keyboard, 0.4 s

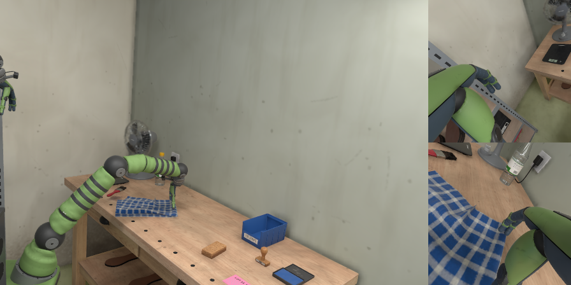R -154 777 1881, -1 100 1, -18 -1 98, 118, tips 15 -28 141, 23 111 144, 6 111 144. L -936 308 1658, 0 100 0, 19 0 -98, 118, tips 15 27 141, 23 -110 144, 6 -110 144. Camera 816, 2 21 98, 100 -10 0

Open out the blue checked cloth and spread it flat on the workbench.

R> f13
